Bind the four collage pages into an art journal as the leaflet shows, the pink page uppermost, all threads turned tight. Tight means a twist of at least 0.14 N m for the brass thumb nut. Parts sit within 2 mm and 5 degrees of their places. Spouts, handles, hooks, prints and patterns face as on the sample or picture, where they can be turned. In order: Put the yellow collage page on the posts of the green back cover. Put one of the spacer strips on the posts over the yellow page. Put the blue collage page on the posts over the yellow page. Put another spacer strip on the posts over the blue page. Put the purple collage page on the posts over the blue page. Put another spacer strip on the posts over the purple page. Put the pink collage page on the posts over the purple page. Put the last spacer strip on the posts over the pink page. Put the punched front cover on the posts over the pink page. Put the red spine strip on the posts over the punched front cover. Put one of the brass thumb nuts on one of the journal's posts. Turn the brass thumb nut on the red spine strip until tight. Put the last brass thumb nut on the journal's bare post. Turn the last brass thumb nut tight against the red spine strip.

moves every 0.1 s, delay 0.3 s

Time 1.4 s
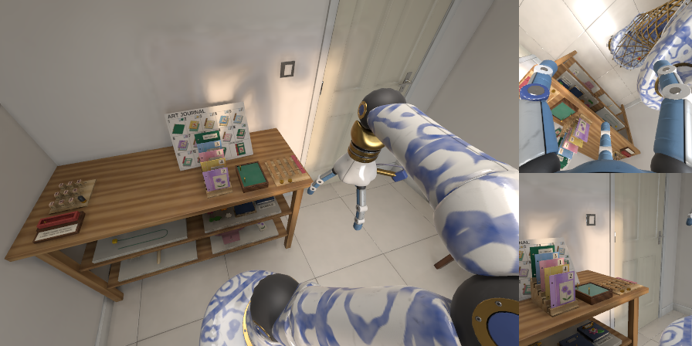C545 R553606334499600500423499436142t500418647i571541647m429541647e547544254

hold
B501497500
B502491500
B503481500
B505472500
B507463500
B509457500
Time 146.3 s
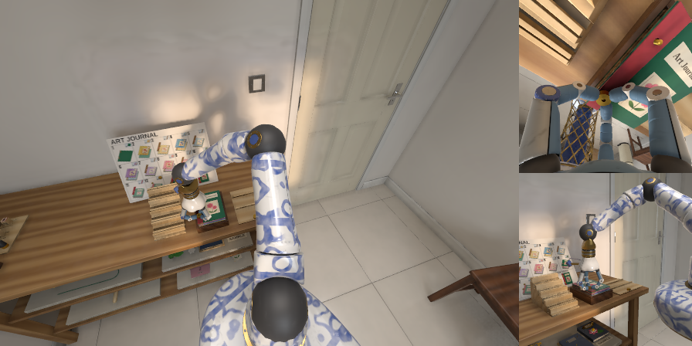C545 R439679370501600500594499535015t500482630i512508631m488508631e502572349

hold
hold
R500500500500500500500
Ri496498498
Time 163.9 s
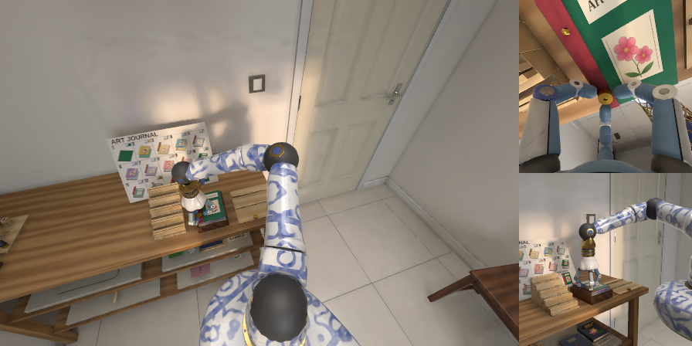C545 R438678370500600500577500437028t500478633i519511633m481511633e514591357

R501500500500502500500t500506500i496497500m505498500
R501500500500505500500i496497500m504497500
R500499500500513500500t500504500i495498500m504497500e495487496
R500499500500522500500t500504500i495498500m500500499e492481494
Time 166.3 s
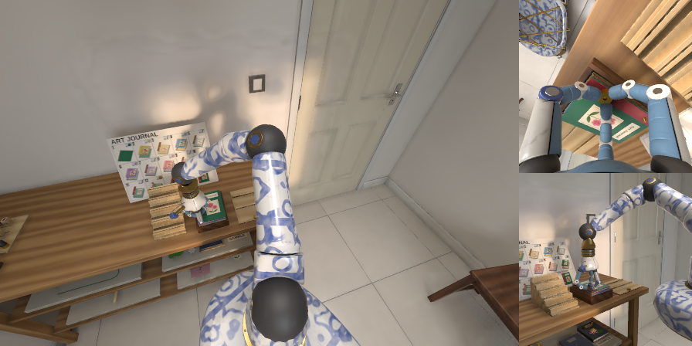C545 R438678370500600500469500595015t500484632i515506632m487509632e503572349

R501500501500561501500e501501500
R501500501500559500500e500500500
R500499501500559500500
R500499501500555501500
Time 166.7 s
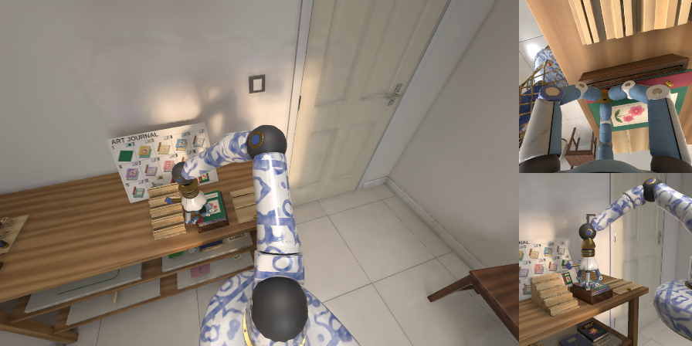C545 R438679370500600500553500585015t500484632i514506632m486508632e503572349

R500499500501535501500
R500499500501514500500
hold
Rt500503498i495501498m506496496
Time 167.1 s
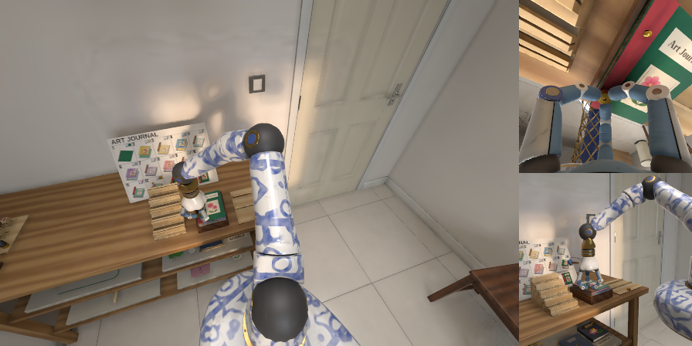C545 R438679370500600500598500520015t500484632i513506632m486508632e502570348

R500499500500499500500t500502498i496500498m505497497
R500500500500496500500t500501499i499500499m502499499
R500500500500491500500t500499500i501500500m499500500
R500499500500483500500t500499500i501500500m499501500
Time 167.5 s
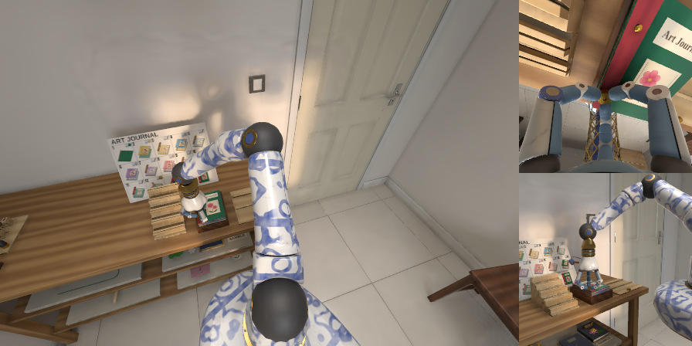C545 R438679370500600500599500515015t500484632i513506632m486508632e501569347

R501500500500474499500t500498500i502501499m499501499
R501500500500460499500t500497500m499501499
R500500500499448499500t500495500i504502500m497502500
R500500500499443500500
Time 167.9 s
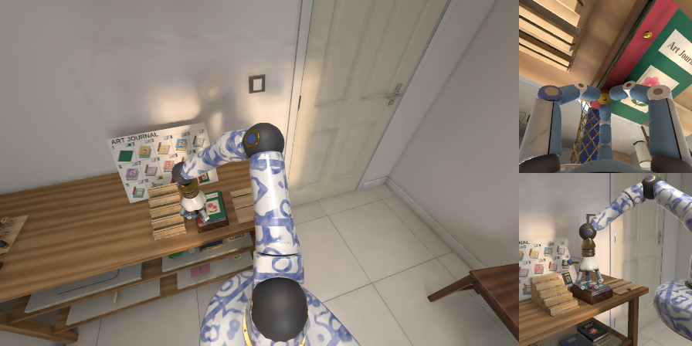C545 R438678370500600500594500533018t500483632i514507632m484509633e501570348

R500500501500441500500i503502501
R500500500500441500500i502502501
R500500500500442499500t500500501
R500500500500441499500
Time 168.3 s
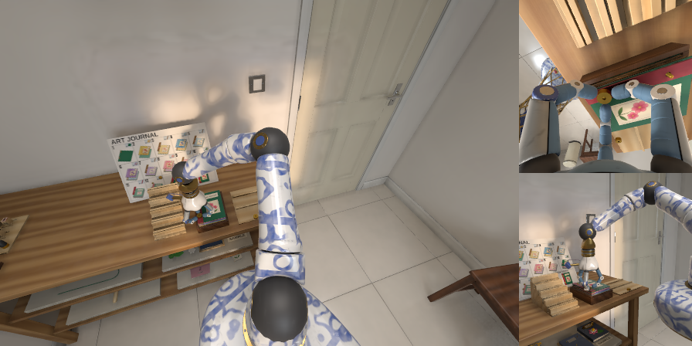C545 R438679370500600500546500589026t500478632i518509632m482511633e505575351

R500500500500441499500i500501500
R500500499500441499500
R500500500500442499500
R500500500499442499500
